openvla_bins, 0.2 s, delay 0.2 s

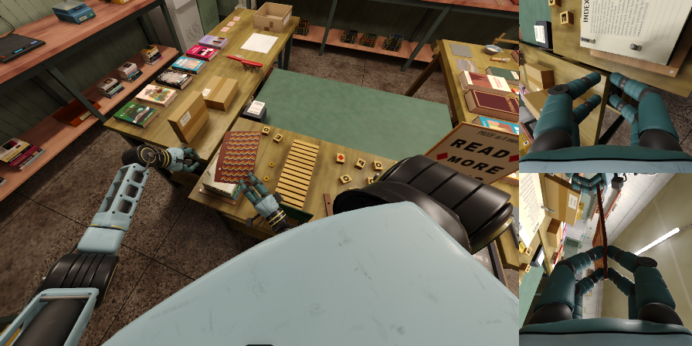R -40 21 562, -61 -76 22, -22 -11 -97, 0, tips 18 -7 130, 19 7 130, -19 6 131, -19 -7 130. L -275 -53 713, 33 -4 94, -14 99 9, 11, tips 19 13 131, 19 -14 131, -19 -14 131, -19 14 131. Base. Head -30 60. Camera 740, 0 -50 -87

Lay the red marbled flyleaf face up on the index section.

110 129 160 118 108 147 0 128 128 128 128 128 128 128 128 128 128 128 128 128 128 128 128 128 128 26 128 128 128 128 128 128 128 128 128 128 128 128 128 128 128 128 128
